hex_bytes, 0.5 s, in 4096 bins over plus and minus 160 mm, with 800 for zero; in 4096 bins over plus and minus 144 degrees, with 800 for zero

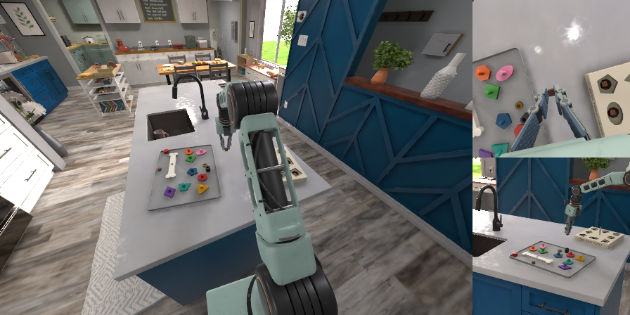R -57 523 704, -4 98 21, 98 0 18, 16. Base. Head -16 41. Camera 630, 0 65 76, 100 0 0

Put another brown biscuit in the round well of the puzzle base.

7A8DE07A57FE8007FFE56800800800800800
